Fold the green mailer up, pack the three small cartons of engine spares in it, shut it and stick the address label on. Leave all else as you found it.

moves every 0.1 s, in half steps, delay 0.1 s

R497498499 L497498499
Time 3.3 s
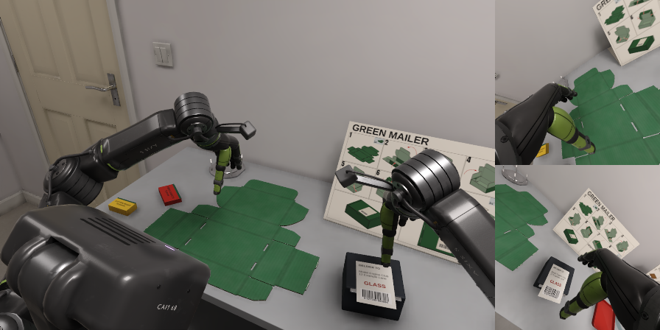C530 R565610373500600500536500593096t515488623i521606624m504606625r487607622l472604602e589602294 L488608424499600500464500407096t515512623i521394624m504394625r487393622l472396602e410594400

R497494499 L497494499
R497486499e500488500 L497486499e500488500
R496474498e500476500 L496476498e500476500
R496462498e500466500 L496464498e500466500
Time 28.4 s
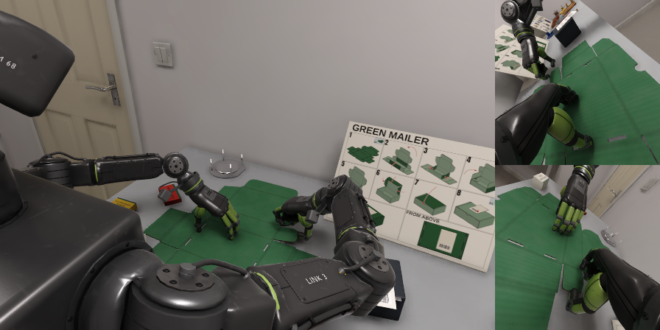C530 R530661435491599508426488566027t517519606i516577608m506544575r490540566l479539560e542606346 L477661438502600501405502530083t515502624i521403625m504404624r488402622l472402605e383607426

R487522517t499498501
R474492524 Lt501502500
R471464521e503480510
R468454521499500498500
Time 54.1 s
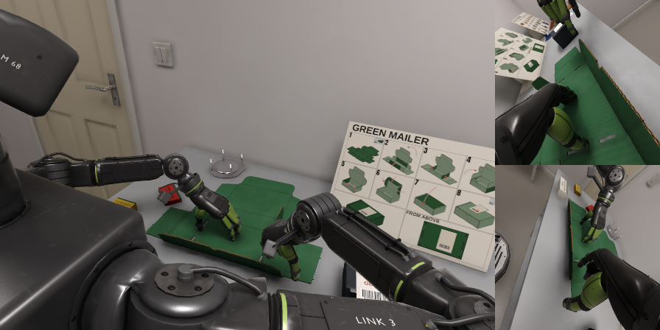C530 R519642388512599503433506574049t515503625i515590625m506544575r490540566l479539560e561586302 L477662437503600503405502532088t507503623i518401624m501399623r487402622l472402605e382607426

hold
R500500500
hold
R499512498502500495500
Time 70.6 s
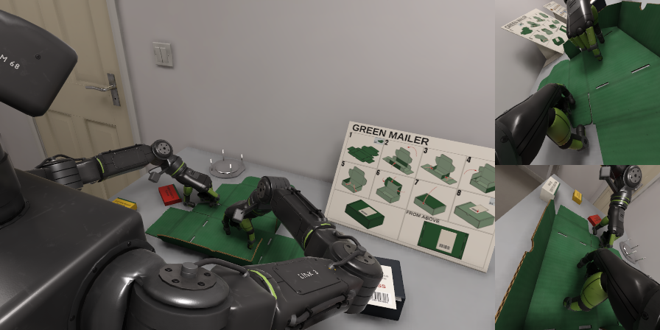C530 R493661433500600500427500568046t515505624i516588625m506544573r490540565l479539559e539608349 L465666472512599498402512516029t516484607i516423607m506456574r490460566l478461560e387609426

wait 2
L503500498
L507500496
L507496496
L507492496t501499499
L508482498t501498499
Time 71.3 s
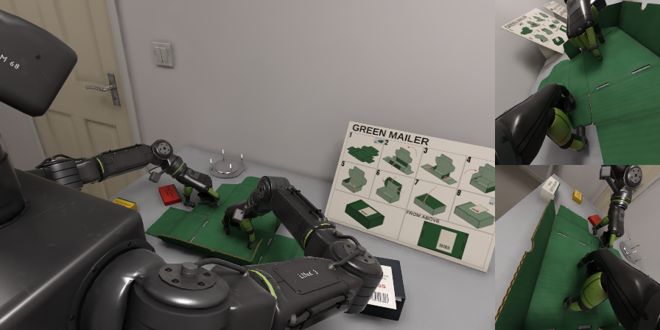C530 R493661433500600500427500568046t515505624i516588625m506544573r490540565l479539559e539608349 L465665472512599499402512516029t516484607i516423607m506456574r490460566l478461560e387608426

L508474498
L511472496
L513474495t501497498
L515476494
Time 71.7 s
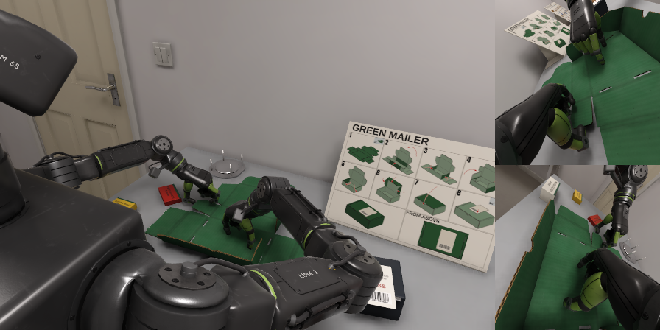C530 R493661433500600500427500568046t515505624i516588625m506544573r490540565l479539559e539608349 L465661472512599499402512516029t516484607i516423607m506456574r490460566l478461560e386607427

L517478493
L518480492
L516486491t500498499
L496504500
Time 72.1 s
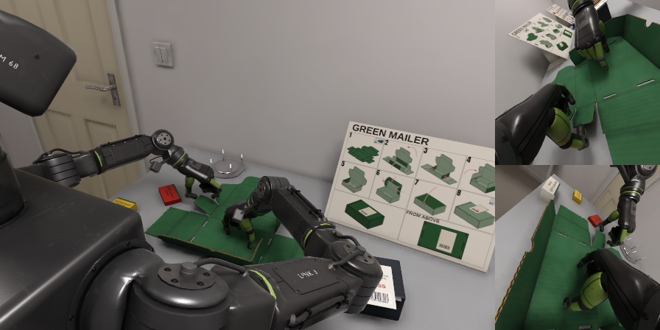C530 R493661433500600500427500568046t515505624i516588625m506544573r490540565l479539559e539608349 L467656471512599499402512516028t517482606i516423607m506456574r490460566l478461560e386605427

L475528509
L470546512
R504532491 L482548508t499502500
L507532496t499502501
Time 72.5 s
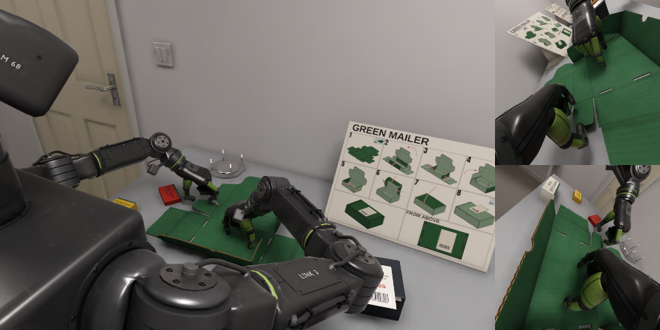C530 R493661433500600500427500568046t515505624i516588625m506544573r490540565l479539559e539608349 L463662473512599498402512516026t517481606i516423607m506456574r490460566l478461560e385608426

L528506489500500500500
L535476485
L533454486e503478510
L539452484500500504500
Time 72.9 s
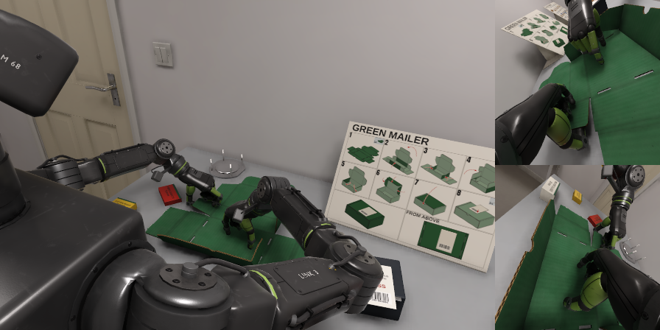C530 R493661433500600500427500568046t515505624i516588625m506544573r490540565l479539559e539608349 L469662470512599498402512516028t516483607i516423607m506456574r490460566l478461560e388607427

L549462481501500506500
L558478476501500511500
L561496474503500517500
L560516475502500520500
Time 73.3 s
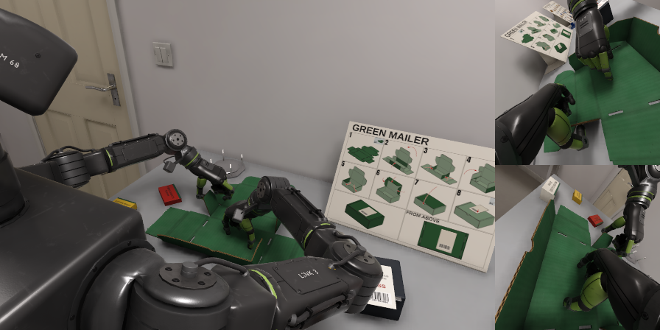C530 R493661433500600500427500568046t515505624i516588625m506544573r490540565l479539559e539608349 L478655467507600499402508516028t516483607i516423607m506456574r490460566l478461560e393603428

L554532478504500519500t501500499
L545544482502500512500
L532548487501500506500
L516534491502500503500t500501500
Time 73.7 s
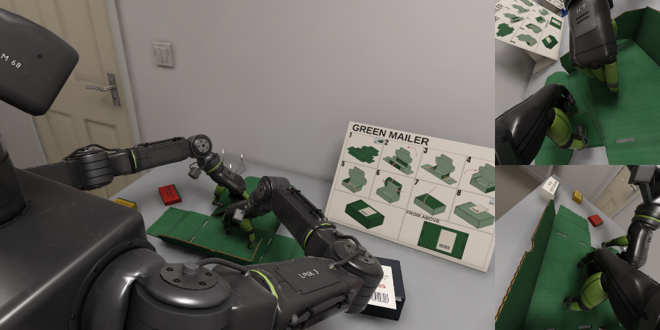C530 R493661433500600500427500568046t515505624i516588625m506544573r490540565l479539559e539608349 L490663461494600500402494516028t517483606i516423607m506456574r490460566l478461560e412603423

L502506499
L487478505500500496500
L470446512499500494500
R502534492 L460420518499500489500e432476530
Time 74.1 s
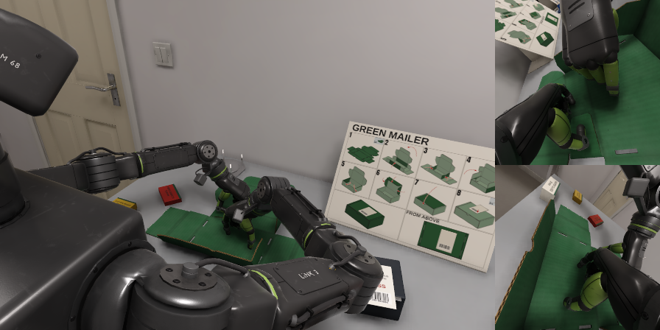C530 R493661433500600500427500568046t515505624i516589625m506544573r490540565l479539559e539608349 L490663461494600501402494516028t516483607i516423607m506456574r490460566l478461560e410603424

L455414514497498486500e424474527
R504534491 L449424492497488490500
L446436466498478497500
L442442446500472500500
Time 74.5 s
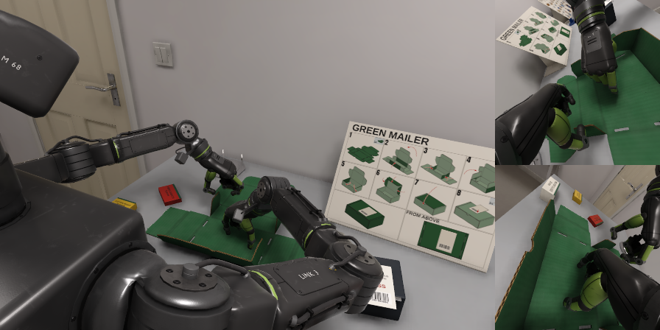C530 R493661433500600500427500568046t515505624i516588625m506544573r490540565l479539559e539608349 L481646463502600500401502513029t516483607i516423607m506456574r490460566l478461560e393598430

L435440434499466503500
L426444422502466508500
L418464416506480519500
L411486417512496530500t499505507i499492511
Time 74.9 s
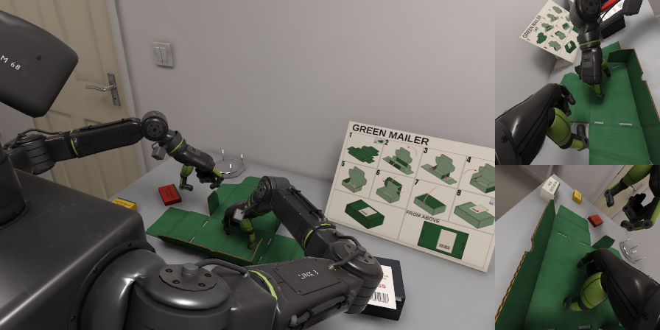C530 R493661433500600500427500568046t515505624i516588625m506544573r490540565l479539559e539608349 L464633446498600502401498487029t516483607i516423607m506456574r490460566l478461560e365592429

L408510419516510539500t499509514i499487518
L406524420517518546500t498511516e476478495
L406530420519522549500t499508511i500495507e483480498
L420526433516520544500
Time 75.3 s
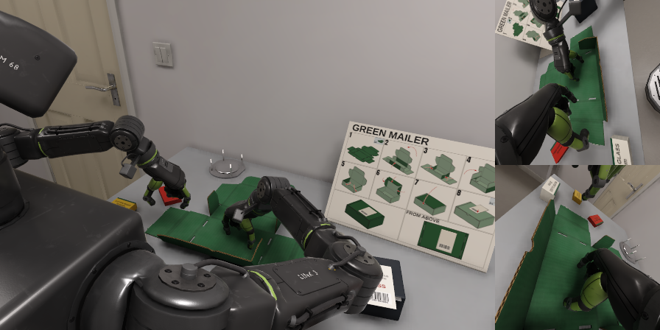C530 R493661433500600500427500568046t515505624i516588625m506544573r490540565l479539559e539608349 L445634431475596514403476491044t516492620i515410624m506456574r490460566l478461560e359588428

L457514465508512526500t502501501
Lt502501500
L501500502499502503500t500501500
hold
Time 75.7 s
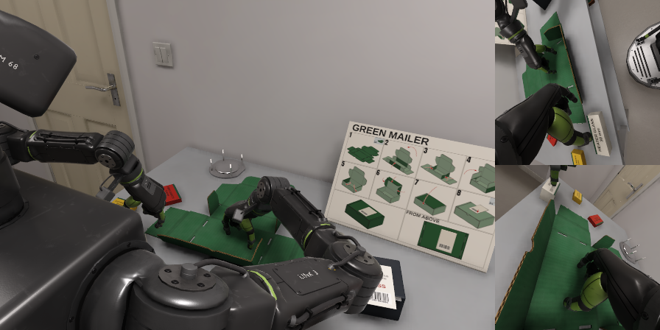C530 R493661433500600500427500568046t515505624i515588625m506544573r490540565l479539559e539608349 L433638422459588525409458497047t516496624i515410625m506456574r490460566l478461560e358587427

L500514500505502502500
L496546493519506501500
L494572490529510502500
L498580497531510501500
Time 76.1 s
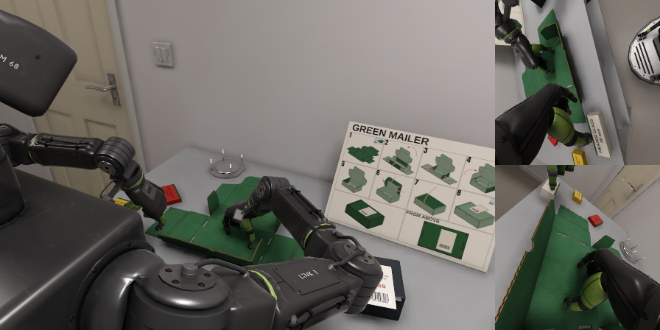C530 R493661433500600500427500568046t515505624i516588625m506544573r490540565l479539559e539608349 L432644422459585534409458496048t515497624i515410625m506456574r490460566l478461560e358592427

L502568512525506500500
L506540535515500498500
L514514549508490493500
L524504555500478488500
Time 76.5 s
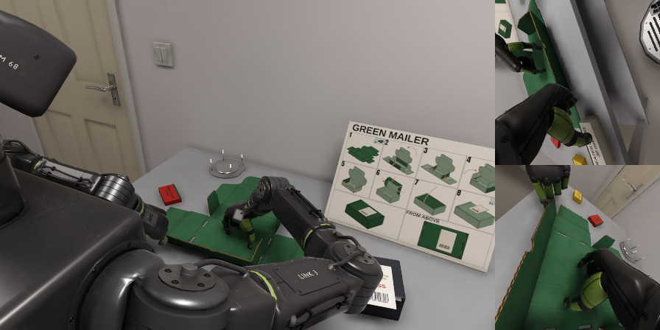C530 R493661433500600500427500568046t514505624i515588625m506544573r490540565l479539559e539608349 L433655426461579547409460491048t515497625i515410625m506457573r490460566l478461560e359597426

L537494545494470481500m500499501
L540492530483466470500e503500501
L539492517475466464500i500499500
L534496504476464461500i500498500
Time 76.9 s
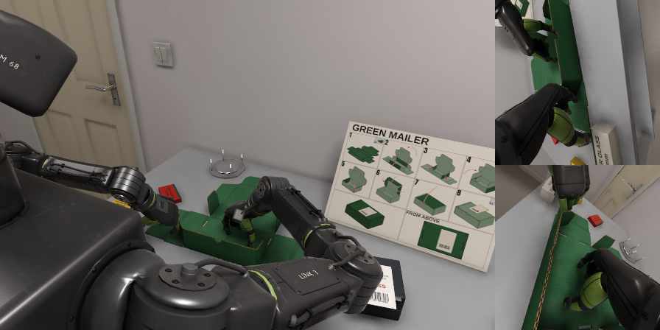C530 R493661433500600500427500568046t515505624i516588625m506544573r490540565l479539559e539608349 L439655433464586535407471475048t515497625i515412626m506456574r490460566l478461560e360598426

L528500493478460462500t500498497i500503492
L527502487479458466500t500495492
L531500482479456471500i500503492
L535500476480454477500t500497493i500503492
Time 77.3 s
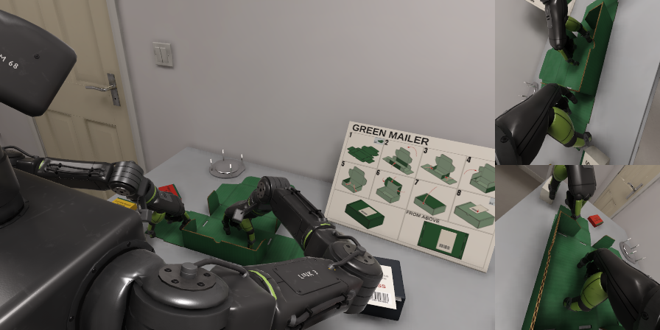C530 R493661433500600500427500568046t515505624i515588625m506544573r490540565l479539559e539608349 L448655431486599507415491448042t515492620i515416619m506456574r490460566l478461560e358603423

L536500470484452484500t500495491i500504493
L536502466493450492500t500494491i500504492
L531502469499458498500t500494493i501504495e560528505
L521502481501478502500t500495496i501504497
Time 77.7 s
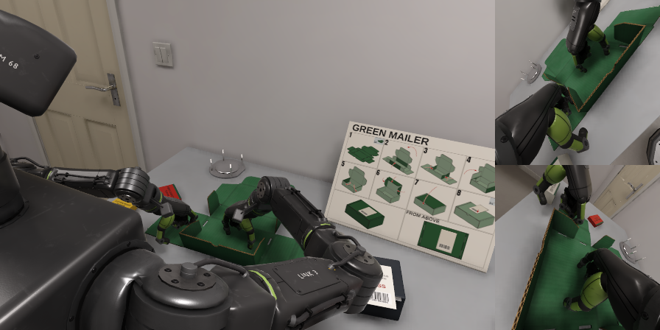C530 R493661433500600500427500568046t515505624i515588625m506544573r490540565l479539559e539608349 L455655424496600494438493422033t516486609i515421610m506456574r490460566l478461560e367610423

L513500495t501495498i501504499
L510502501i501505500
L510502501t501495500i501505500
L510502501i501505500
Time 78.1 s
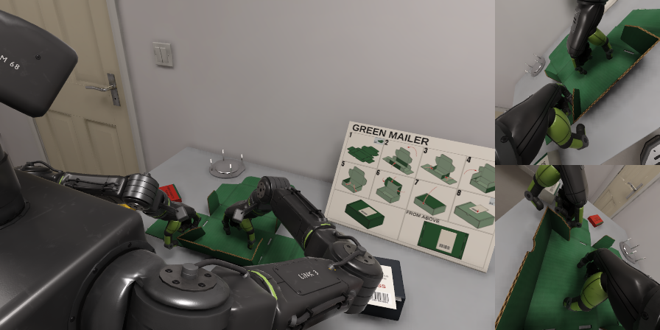C530 R493661433500600500427500568046t515505624i516588625m506544573r490540565l479539559e539608349 L458655422496600495443493418026t516481607i516425608m506456574r490460566l478461560e371611423

L510502501t500497500i500505500
L510502501t500502500i501505500
L512500500i500503500
L512500500t500500499i500501499m500500499
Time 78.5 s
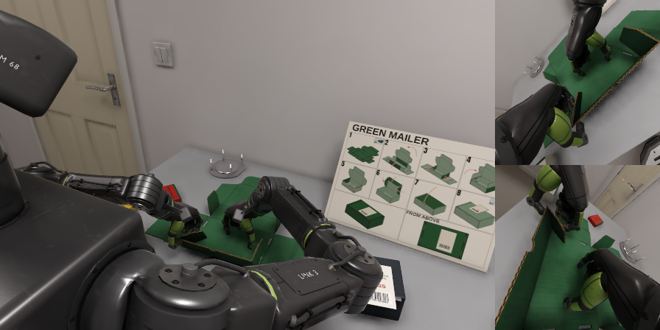C530 R493661433500600500427500568046t515505624i516588625m506544573r490540565l479539559e539608349 L460656422496600495442493419020t516479607i517431608m506456574r490460566l478461560e373611423

L510502501t500498499i500501499m500500497r500500497l500500497
L510502501l501500497
L510500501t500497499i500503499m500500497r500500497
L510500501m500500497r500500497l501499498
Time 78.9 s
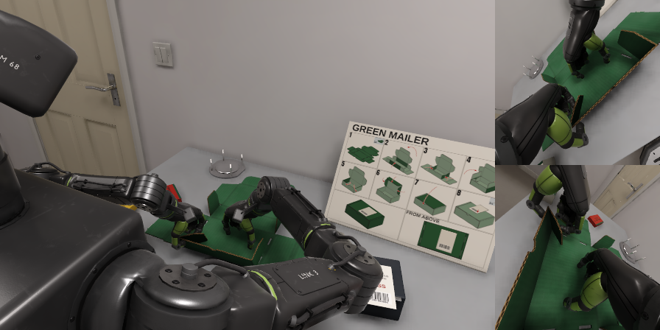C530 R493661433500600500427500568046t515505624i516588625m506544573r490540565l479539559e539608349 L462656422496600495442493419020t516479606i517432607m506456572r490460564l478461557e375612424

L509502500m500500497l500499498
Lt500498500i500503500m500500497r500499498
L501500502l500500499
Lt501498500r500499499l500500499
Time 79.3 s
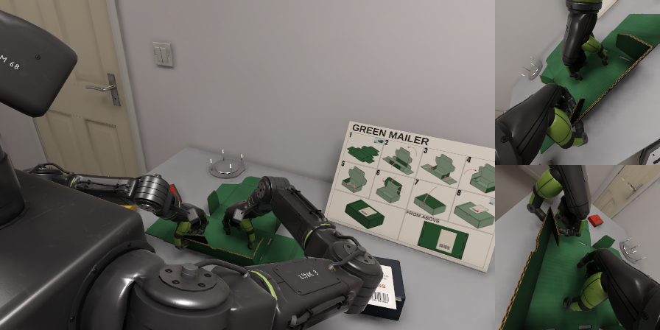C530 R493661433500600500427500568046t515505624i516588625m506544573r490540565l479539559e539608349 L464656422496600495442493419016t516477606i518435607m506456568r490460561l479460555e376612424

Lt501497500i500502500r499499499
L501500502i501503499m500500499
hold
Lt500497499i500504499r500499499
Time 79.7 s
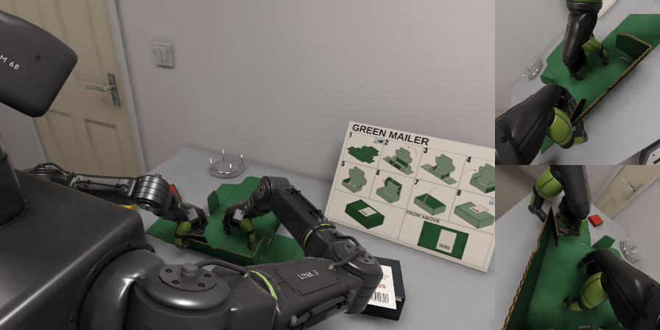C530 R493661433500600500427500568046t515505624i516588625m506544573r490540565l479539559e539608349 L464656422496600495442493419013t517474606i518437607m506456567r490459560l478460554e376612424

Lm500500499l500500499
Lt500497499i500503500
Lt500497500i500503500r500500499
Lm500500499
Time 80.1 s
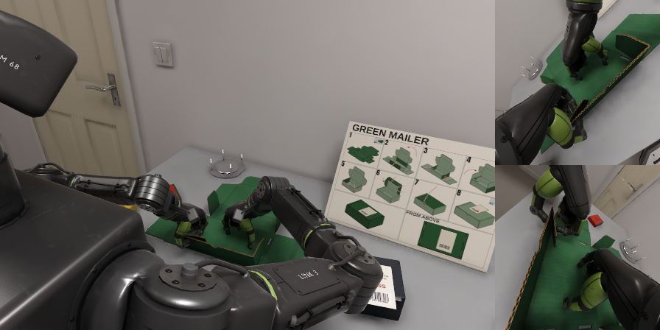C530 R493661433500600500427500568046t515505624i516588625m506544573r490540565l479539559e539608349 L464656422496600495442493419009t517472606i518440607m506456566r490458559l478460553e376612424

Lt501497499i501503499
Lt501497499i501503499
Li501503499r500499499
Lt500499500i500502500
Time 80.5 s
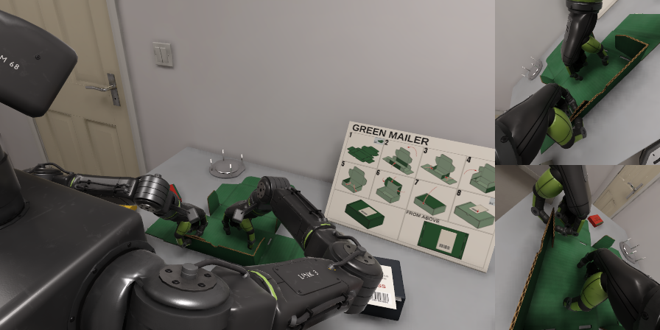C530 R493661433500600500427500568046t515505624i516588625m506544573r490540565l479539559e539608349 L464656422496600495442493419005t518469606i519442607m506456565r490458559l478460553e376612424

L502502503t500499500i500502500m500500501r500500501
Li500502500
Lt500498500l501500501
Li500502500m500500501
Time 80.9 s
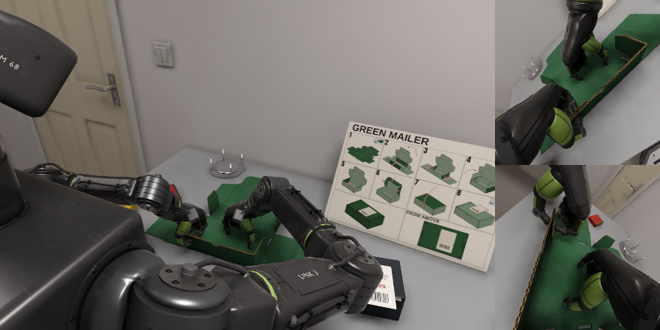C530 R493661433500600500427500568046t515505624i515588625m506544573r490540565l479539559e539608349 L464656422496600495442493419003t518468606i519443607m506456566r490458559l478460553e376612424

hold
L499498498t500500499i500501500
R504530491 L497496495t500501500i500499500m500500499l499500499
R505502493 L497494495t500504501i500497499
R507466492 L497492495t500506501i500496499
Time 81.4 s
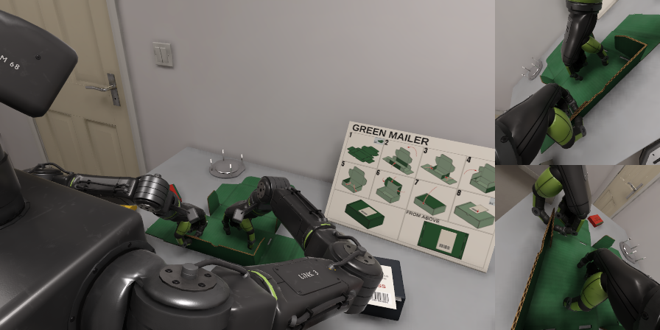C530 R493661433500600500427500568046t515505624i515589625m506544573r490540565l479539559e539608349 L463656422496600495442493419003t518468606i518443608m506456566r490458559l478460554e376612424

R508422493t500498500i500501500m500500501r500500501l500500501 L496476493t499508500i499490499m500500503r500500502l501500502
R511394487t501499499i500499498 L497456490t499507500i499490500m500500506r500500503l501500502
R529402465t501506494i500490486m500500501 L498442492t499505499i499491500m500500506
R548428443t502512486i501487483e547460453 L499438494499502498500t499505499i499492500m500500505r500500502l500500502
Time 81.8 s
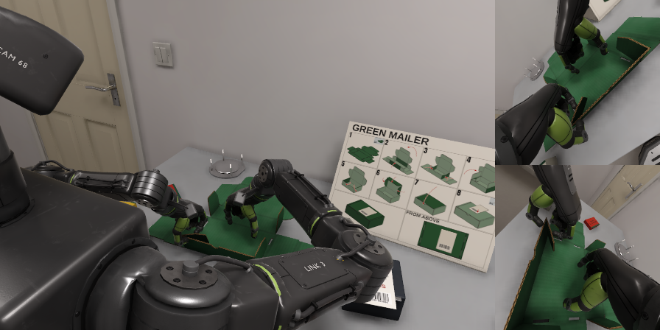C530 R496648431502600497427504568049t515503624i515591625m506543574r490540566l479539559e543602349 L463651421496600495442493419016t517476607i518433607m506456568r490458561l478460555e377611424

R530464448504514500500t500512484i501490486e540482445 L482446508506516490500t498511505i497486506m500500503r500500502
R492496465510532501500t500510487i501491493e524504454 L457460522516536479500t499514514i498481518r500500502
R464510477515540503500t500510494i501490499 L442468531522546474500t499515517i499487517m500500501r500500502l500500502
R457510481517540502500i501495500 L438468533521550472500t502510512
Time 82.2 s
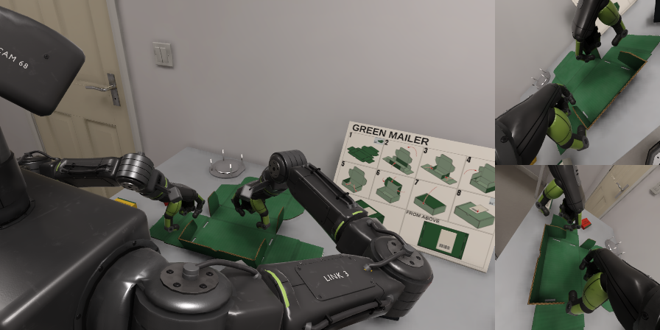C530 R500639421502600502439500579026t516518608i516574608m506543574r490540566l478539560e552599336 L458639424506600502429506430040t516489616i514413621m506456574r490458564l478460557e358603423

R459512480517540502500t501504499i501496500 L441472534520550470500t500503505i500499502r500501501
R461514481515542503500 L445478536517550470500r500501501l501500501
R473510485513534502500 L458486531511538475500t500501500
R483504491510522501500t500502500i500499500 L473494522506524483500t500502500r500501501e457460474
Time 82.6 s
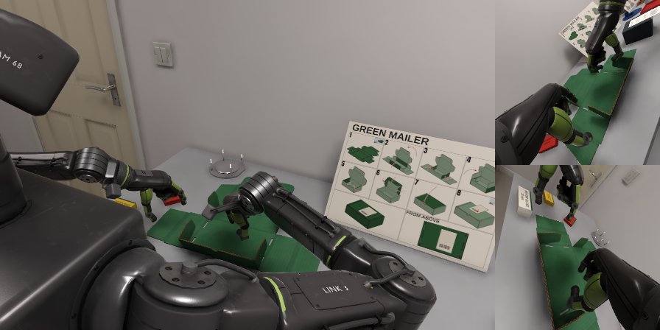C530 R491642418503599514465488593018t517524606i518568608m506544574r490540566l478539560e550606333 L446633432529595510413530462047t516495625i515410625m506456574r490459565l478460558e333592412

R489504493507514501500 L482498517504518486500t499502500l500501501e476464486
R489504493505512502500t500499500i500499500 L486498515503518489500
R488504491505514502500t500503499i500495498m500500499r500500499l500500499 L485498513501518490500t499500500
R486502492505514502500t500501500i500499500m500500501r499500500l501500500 L483498514503516489500
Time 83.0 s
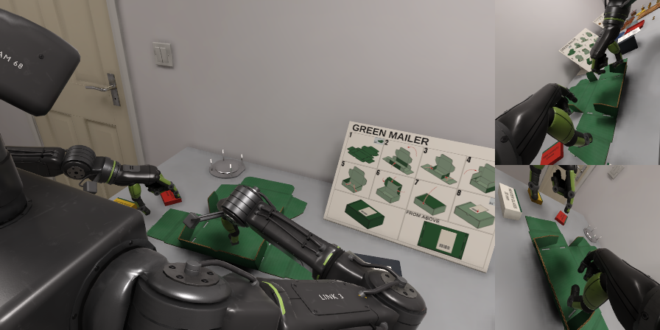C530 R488643417504598518475483595016t517525606i518568608m506544574r490540566l478539560e549609333 L443633435538592508412539474049t515497624i515410625m506456574r490460566l478461559e330587410

R488502491504514500500t500504499i500496499m500500499r500500499l501500499 L483500514503516489500
R488504491504514500500t500500501i499502501m500500501r500500501l500500501 L484502516501516490500
R489504493507512501500 L487502517501518490500
R489504493507512501500 L488500516501518490500e501532493
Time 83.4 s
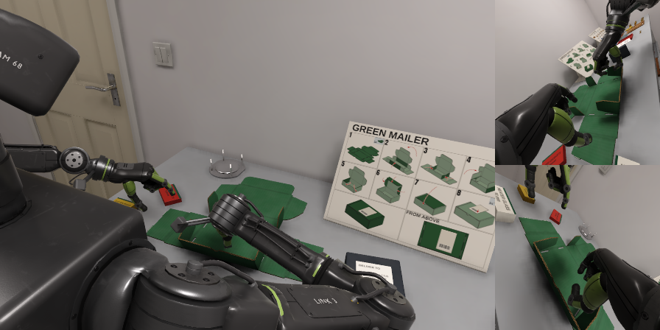C530 R486644416506598521485480597012t517527606i518565607m506543573r490540566l479539559e546613333 L439633440546589505413546485049t515497624i515410625m506456574r490460566l478461559e328586408

R488502491505514502500i500501500 L489500513502518487500e503536494
R488502491504514500500l501500500 L487502514502518487500e504532495
R482506489507520501500 L480504525503526485500e515540503
R472510484513530502500 L467506544503538477500e537562513
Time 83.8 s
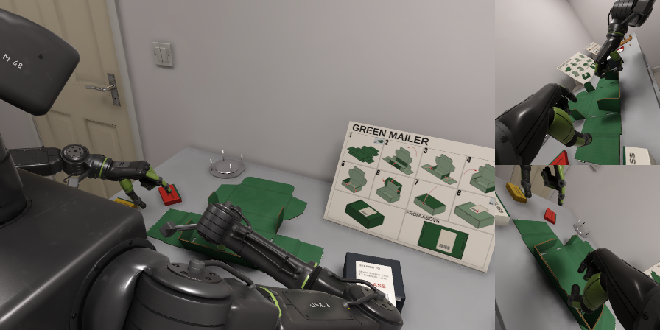C530 R483645414508596526497475597014t517527607i517567608m506543574r490540567l479539560e541620334 L436634444554584498416554499049t515497624i515410625m506456574r490460566l478461559e329595407

R462516482517540502500 L468506541501536477500e544564516
R458520483519548501500 L483504519499520487500
R465532488517544502500 L498500501501506497500
R485548502512528500500
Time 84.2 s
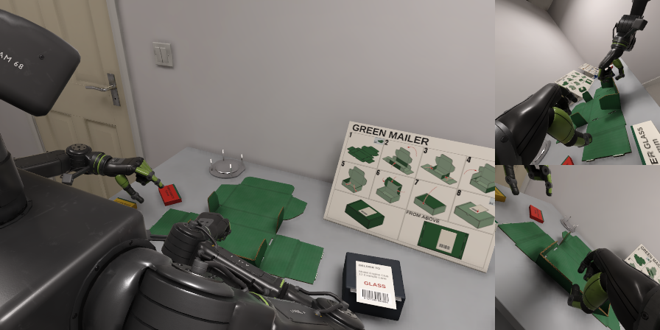C530 R474649412515593534526463589014t517527607i517567608m506543574r490540567l479539560e526633337 L431636451563576487425565515049t515497624i515410625m506456574r490460566l478461559e335603409

R501558513506514499500e476518495
R508550518503506501500e493504495
R507536512t500505500i500495500e498502497 L502500499
R505518504500500500500
